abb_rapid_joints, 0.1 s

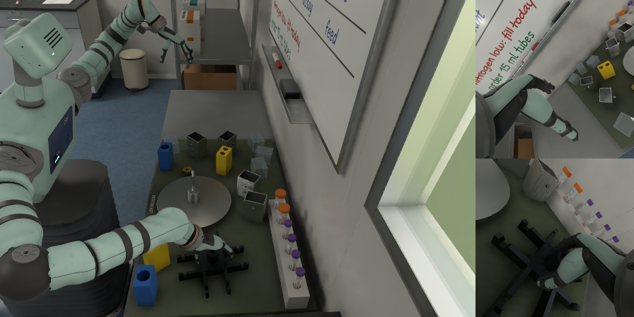R joints 75 82 -72 108 -135 54 -145, 576 -297 40, 0 -1 -100, 99 16 0, 60, tips 13 5 105, 18 78 106, 3 78 105. L joints 91 97 -30 117 135 -118 87, 453 305 361, 0 0 -100, -100 0 0, 81, tips 13 10 103, 18 -89 104, 3 -90 105. Torso joints 156. Base. Camera 582 -836 801, 7 79 -61, 100 -6 4
T_ROB_R: MoveAbsJ [74.9,81.8,-72.2,108.0,-134.8,53.9,-144.6], vmax, fine, tool0;
T_ROB_R: g_MoveTo 60.2;
T_ROB_R: Set_thumb [12.9,5.1,104.5];
T_ROB_R: Set_index [17.7,77.8,105.5];
T_ROB_R: Set_middle [3.2,78.0,105.3];
T_ROB_L: MoveAbsJ [90.5,96.5,-29.9,116.7,135.2,-117.8,87.0], vmax, fine, tool0;
T_ROB_L: g_MoveTo 80.6;
T_ROB_L: Set_thumb [12.7,10.3,103.3];
T_ROB_L: Set_index [17.8,-89.0,104.3];
T_ROB_L: Set_middle [3.4,-89.5,105.2];
Set_torso [156.0];
Set_base [0.0,0.0,0.0];

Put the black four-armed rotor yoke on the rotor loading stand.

T_ROB_R: g_MoveTo 43.3;
T_ROB_R: Set_thumb [13.9,33.4,100.1];
T_ROB_R: Set_index [16.8,59.5,105.1];
T_ROB_R: Set_middle [3.2,66.2,104.2];
